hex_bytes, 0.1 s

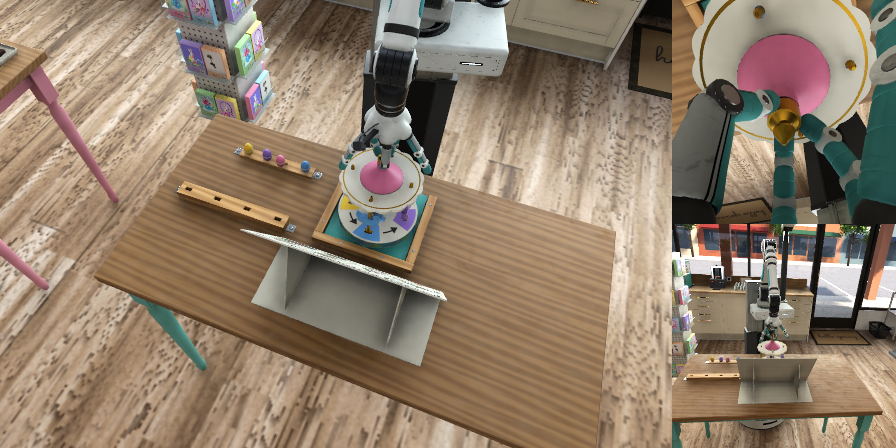R 104 822 727, 0 100 0, 7 0 100, 24, tips 0 -19 146, 91 -30 145, 12 16 147, -12 17 147, -96 -31 142. Base. Camera 1061, 0 83 55, 100 1 0

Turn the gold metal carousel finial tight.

8008008007FE80279DD99800800800800800800800800800800800800800800800800800800
